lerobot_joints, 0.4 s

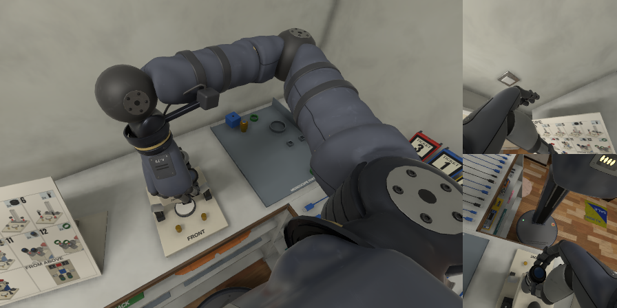R joints 92 36 -83 124 106 -100 -60, 358 -141 267, 37 -35 -86, -79 36 -49, 28, tips 15 24 124, 24 67 125, 7 67 125, -10 43 56, -22 42 51. L joints 103 47 -70 104 75 -96 54, 551 200 443, 0 0 -100, -100 0 0, 96, tips 15 12 123, 21 -106 124, 4 -106 125, -13 -107 122, -28 -104 102. Torso joints 739. Base. Head -40 50. Camera 109 -49 645, 49 -41 -77, -64 -76 0
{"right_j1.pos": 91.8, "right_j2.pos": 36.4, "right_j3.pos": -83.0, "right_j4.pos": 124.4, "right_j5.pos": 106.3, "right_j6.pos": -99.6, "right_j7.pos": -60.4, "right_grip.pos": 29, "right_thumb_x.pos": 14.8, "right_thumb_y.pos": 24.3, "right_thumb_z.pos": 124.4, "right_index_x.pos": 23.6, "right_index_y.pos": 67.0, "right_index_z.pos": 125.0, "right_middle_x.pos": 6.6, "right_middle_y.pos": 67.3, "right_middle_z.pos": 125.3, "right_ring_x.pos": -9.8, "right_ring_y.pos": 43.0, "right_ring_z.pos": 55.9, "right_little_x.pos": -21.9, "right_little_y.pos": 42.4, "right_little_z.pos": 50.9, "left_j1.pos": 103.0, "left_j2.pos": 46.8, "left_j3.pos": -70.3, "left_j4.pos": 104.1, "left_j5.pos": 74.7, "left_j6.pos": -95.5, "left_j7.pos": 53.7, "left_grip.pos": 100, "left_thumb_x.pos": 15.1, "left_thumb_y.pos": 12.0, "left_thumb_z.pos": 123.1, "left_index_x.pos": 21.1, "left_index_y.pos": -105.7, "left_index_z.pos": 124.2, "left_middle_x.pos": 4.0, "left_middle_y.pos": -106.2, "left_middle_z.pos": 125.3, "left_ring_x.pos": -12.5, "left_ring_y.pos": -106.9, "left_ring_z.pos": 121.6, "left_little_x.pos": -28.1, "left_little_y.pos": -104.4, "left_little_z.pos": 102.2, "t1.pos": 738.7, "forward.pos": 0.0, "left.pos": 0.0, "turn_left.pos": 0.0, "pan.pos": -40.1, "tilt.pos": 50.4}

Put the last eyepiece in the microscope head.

{"right_j1.pos": 91.4, "right_j2.pos": 36.5, "right_j3.pos": -83.4, "right_j4.pos": 123.9, "right_j5.pos": 105.6, "right_j6.pos": -99.5, "right_j7.pos": -61.0, "right_grip.pos": 14, "right_thumb_x.pos": 17.4, "right_thumb_y.pos": 51.8, "right_thumb_z.pos": 115.9, "right_index_x.pos": 22.0, "right_index_y.pos": 55.2, "right_index_z.pos": 121.7, "right_middle_x.pos": 5.6, "right_middle_y.pos": 54.2, "right_middle_z.pos": 119.9, "right_ring_x.pos": -10.0, "right_ring_y.pos": 42.4, "right_ring_z.pos": 55.7, "right_little_x.pos": -21.6, "right_little_y.pos": 42.4, "right_little_z.pos": 50.8, "left_j1.pos": 103.0, "left_j2.pos": 46.9, "left_j3.pos": -70.3, "left_j4.pos": 104.1, "left_j5.pos": 74.7, "left_j6.pos": -95.5, "left_j7.pos": 53.7, "left_grip.pos": 100, "left_thumb_x.pos": 15.1, "left_thumb_y.pos": 12.0, "left_thumb_z.pos": 123.1, "left_index_x.pos": 21.1, "left_index_y.pos": -105.7, "left_index_z.pos": 124.2, "left_middle_x.pos": 4.0, "left_middle_y.pos": -106.2, "left_middle_z.pos": 125.3, "left_ring_x.pos": -12.5, "left_ring_y.pos": -106.9, "left_ring_z.pos": 121.6, "left_little_x.pos": -28.1, "left_little_y.pos": -104.4, "left_little_z.pos": 102.2, "t1.pos": 738.8, "forward.pos": 0.0, "left.pos": 0.0, "turn_left.pos": 0.0, "pan.pos": -40.1, "tilt.pos": 50.2}
